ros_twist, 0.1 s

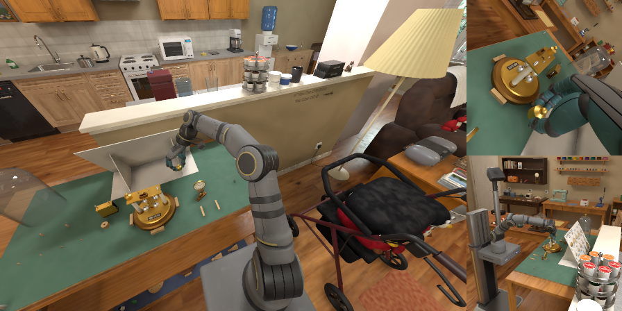R 523 177 175, 1 0 -100, -12 99 0, 16, tips 13 25 104, 20 53 105, 5 53 105. Base. Camera 17 128 660, 68 -27 -68, -37 -93 0

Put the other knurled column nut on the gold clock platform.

twist: {linear: {x: -0.125, y: 0.180, z: 0.047}, angular: {x: 0.01, y: 0.01, z: 0.83}}
gripper: {position: 0.001}
thumb: {thumb_x: 0.000, thumb_y: 0.000, thumb_z: 0.000}
index: {index_x: 0.000, index_y: 0.000, index_z: 0.000}
middle: {middle_x: 0.000, middle_y: 0.000, middle_z: 0.000}
cmd_vel: {linear: {x: 0.000, y: 0.000}, angular: {z: 0.00}}
